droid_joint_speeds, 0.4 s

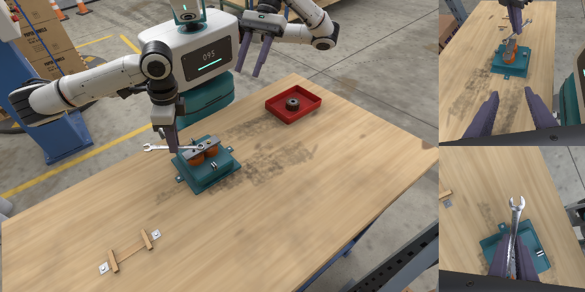R joints 128 59 -100 118 -61 107 7, 336 -273 1003, -6 -8 -99, -80 60 0, 13. L joints 83 35 -31 133 -73 96 27, 296 40 1087, 18 -63 -75, -96 -28 0, 52. Torso joints 263. Camera 805 -408 1488, -58 35 -74, 60 79 -10

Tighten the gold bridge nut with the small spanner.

[0.10, -0.25, -0.05, 0.13, 0.20, -0.18, 0.54, 1.00, 0.01, 0.00, 0.00, 0.00, 0.00, 0.00, 0.00, 0.59, -0.002]
